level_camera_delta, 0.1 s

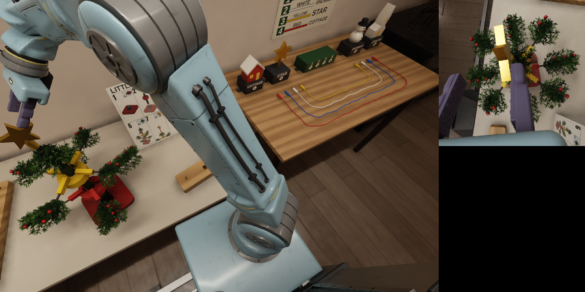R -434 311 305, -52 69 -50, -70 -2 71, 50. Base. Camera 810, 0 83 55, 100 0 0

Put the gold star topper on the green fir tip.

R521466522500500500500 B500500500
